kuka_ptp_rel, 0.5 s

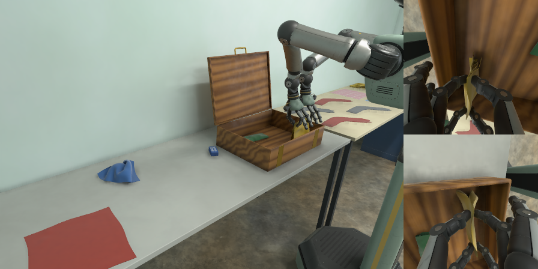R joints 100 10 -120 98 -61 17 -4, 441 -27 140, -20 1 -98, -98 0 20, 1, tips 0 -7 143, 23 77 146, 0 11 145, -23 78 145. L joints 108 17 -134 106 -44 19 -4, 439 77 137, -20 -10 -97, 98 -2 -20, 0, tips 0 8 143, 23 -77 145, 0 -10 147, -23 -79 145. Torso joints 801. Base. Camera -293 1379 684, 70 -59 -41, -64 -77 2

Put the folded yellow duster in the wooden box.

R: PTP_REL {A1 -2.95, A2 -4.25, A3 -4.29, A4 -12.53, A5 2.37, A6 3.70, A7 -6.95}
R: GRIP(0.0)
L: PTP_REL {A1 -4.78, A2 -3.61, A3 -1.81, A4 -11.74, A5 0.96, A6 3.43, A7 -5.33}
L: GRIP(0.0)
